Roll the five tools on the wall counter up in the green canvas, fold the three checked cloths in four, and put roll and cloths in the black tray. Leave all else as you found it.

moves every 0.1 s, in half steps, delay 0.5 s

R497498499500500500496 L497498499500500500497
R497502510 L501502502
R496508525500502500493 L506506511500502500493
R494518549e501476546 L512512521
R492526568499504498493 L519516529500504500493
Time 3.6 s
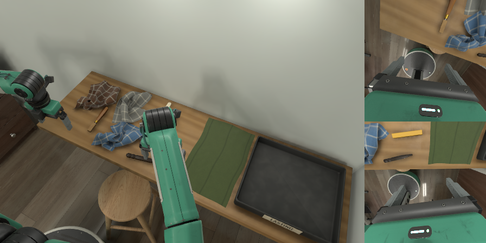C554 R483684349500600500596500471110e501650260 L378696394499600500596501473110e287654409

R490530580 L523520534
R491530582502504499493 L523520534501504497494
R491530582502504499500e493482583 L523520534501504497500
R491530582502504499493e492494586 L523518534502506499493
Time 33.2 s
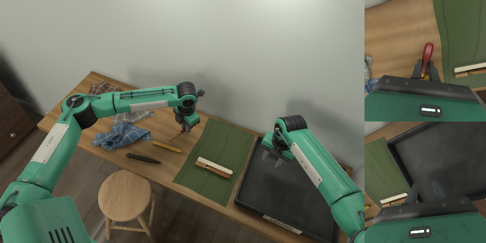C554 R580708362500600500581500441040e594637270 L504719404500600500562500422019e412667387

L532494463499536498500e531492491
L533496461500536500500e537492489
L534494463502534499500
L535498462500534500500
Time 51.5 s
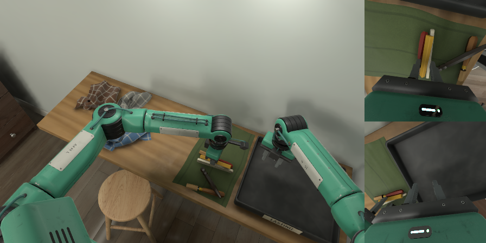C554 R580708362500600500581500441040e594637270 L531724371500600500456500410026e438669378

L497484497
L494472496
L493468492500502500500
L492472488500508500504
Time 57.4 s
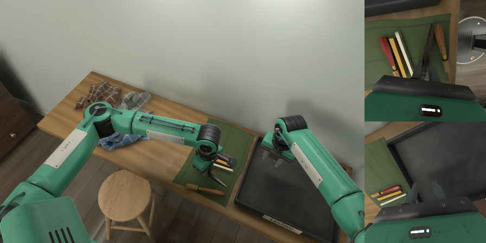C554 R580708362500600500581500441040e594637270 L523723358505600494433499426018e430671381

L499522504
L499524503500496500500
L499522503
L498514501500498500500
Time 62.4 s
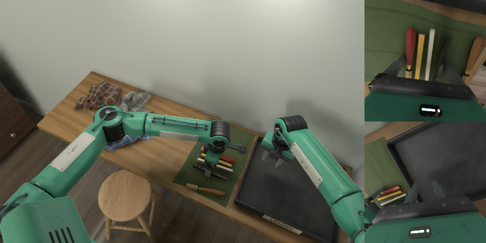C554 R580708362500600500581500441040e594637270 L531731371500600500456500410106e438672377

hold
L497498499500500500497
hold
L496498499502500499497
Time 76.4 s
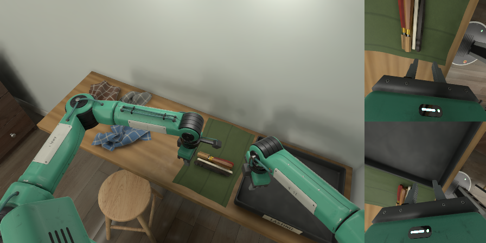C554 R557711341500600500504500400040e596630260 L505716366500600500457500410038e414666386

R448522480501530502500e488498527 L475512464
R455518482501526502500 L481510469
R466514487500520500500 L485508476
R476510492500514500500 L489506481
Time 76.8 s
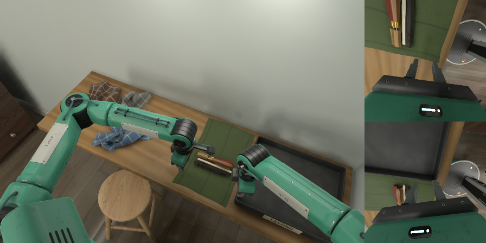C554 R547715336500600500481500402040e594628263 L500717360500600500457500410038e410666387

R485506495
hold
R497498499
hold
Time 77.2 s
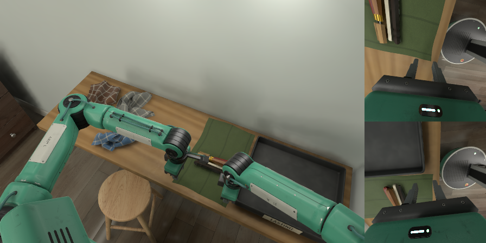C554 R538719333500600500462500407040e592627266 L495720354500600500457500410038e408668387

hold
hold
R501510504 L501510504
R505524509 L504524511500500500503
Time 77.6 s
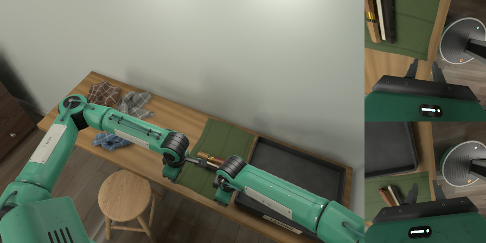C554 R535721331500600500457500410040e592627268 L494721352500600500457500410038e408668387

R507536513e505534520 L506536517
R505538513e509546518 L506538517
R503532508e507540514 L503532509
R501524502e503524509 L501524502
R497514499e499512509 L499514498
R497508497e498508507 L497510499
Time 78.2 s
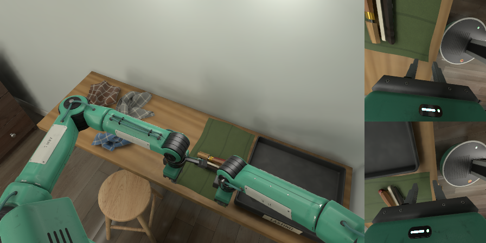C554 R536724333500600500457500410040e592631270 L495724354500600500457500410041e408671387

R497504499e499506504
hold
hold
hold
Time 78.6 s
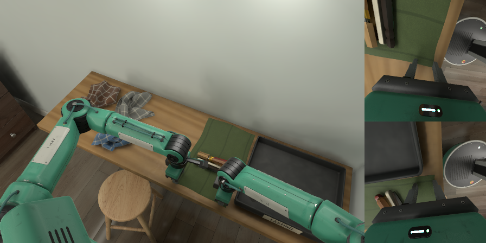C554 R537731335500600500457500410040e593636272 L496731356500600500457499410041e408674387

L497500499
R497502499500500500493 L497502499500500500494
L499502498
hold
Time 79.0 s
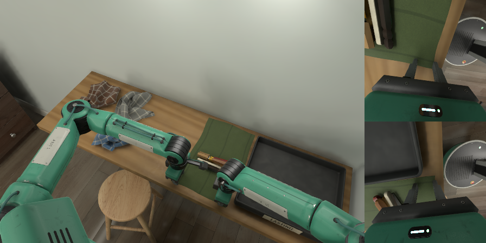C554 R536731335500600500457500410040e593636272 L496732356500600500457500410041e408674387

hold
hold
hold
hold
hold
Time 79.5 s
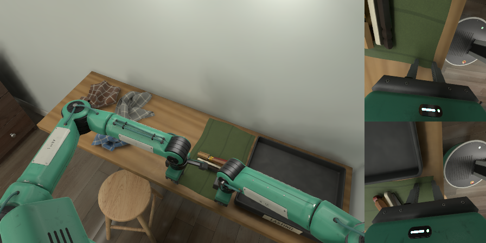C554 R536732335500600500457500410033e593637272 L496732356500600500457500410035e408675387

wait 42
R499502498500502500495 L497500499502500499493
hold
hold
hold
R497502499501500497494 L498500501500500500495
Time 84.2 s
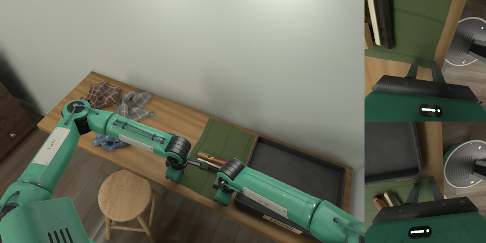C554 R536731335500600500457500410033e593637272 L496732355500600500457500410035e408675387

hold
R497502499500500500500
hold
R499504498500500500494 L499500498500500500494
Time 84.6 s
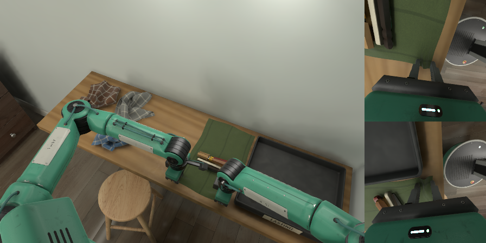C554 R536731335500600500456500410029e593637272 L496732355500600501456500410028e408674387

hold
hold
hold
R497502499500500500494 L497500499499500498494
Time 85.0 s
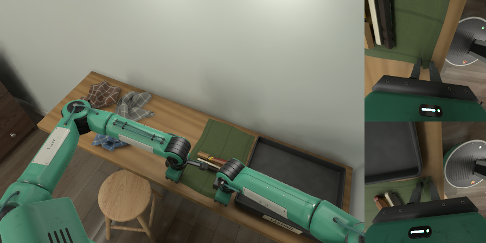C554 R536731335500600500456500410023e593636272 L496732356500600500456500410023e408674387

hold
hold
hold
R499502498500500500497 L498500501500500500497
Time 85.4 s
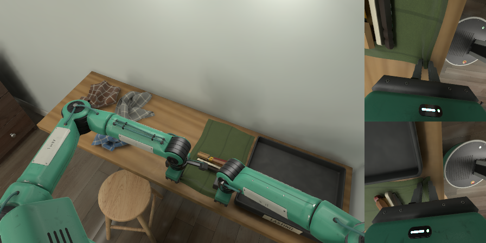C554 R536732335500600500457500410017e593636272 L496732356500600500457500410017e409675387

R499502498500500500497 L498500501500500500497
hold
hold
R499502498500500500497 L499500498500500500497
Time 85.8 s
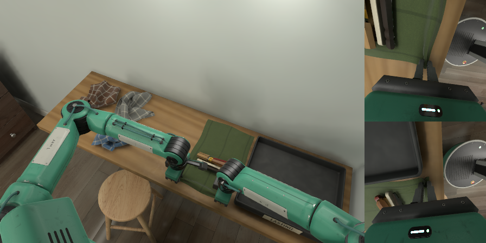C554 R536731335500600500457500410011e593637272 L496732355501600500456500410011e408675387

hold
hold
hold
R499504498500500500497 L497500499500500500497
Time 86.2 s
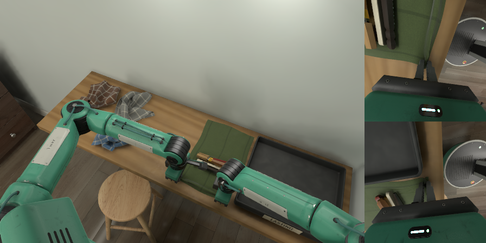C554 R536731335500600500457500410008e593637272 L496732356501600500456500410008e408675387

hold
hold
hold
hold
